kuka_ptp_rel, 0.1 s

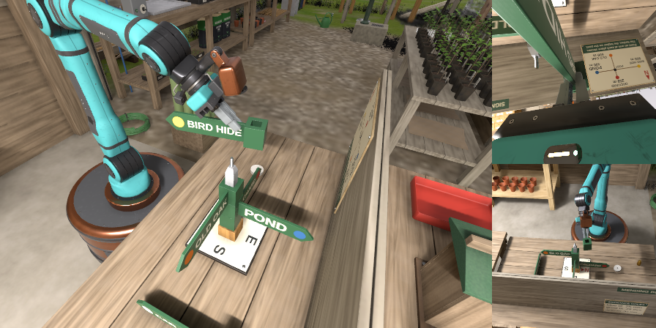R joints -3 -13 105 25 48 -35, 665 99 373, 62 34 -70, -47 88 1, 8. Camera 1012 -281 712, -46 57 -68, 75 66 5

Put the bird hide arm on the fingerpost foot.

PTP_REL {A1 1.08, A2 -0.27, A3 -0.06, A4 -0.94, A5 -0.03, A6 1.47}
GRIP(0.0)
